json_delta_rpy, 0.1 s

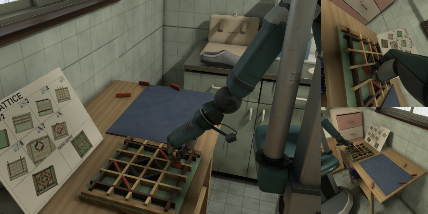R -19 437 77, 20 19 -96, -47 88 8, 0, tips 15 39 124, 16 57 125, 6 41 64. Base. Camera -832 348 662, 88 15 -45, 17 -98 1

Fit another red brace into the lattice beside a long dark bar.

{"arm": {"position": {"x": 0.0, "y": -0.1, "z": -2.1}}}
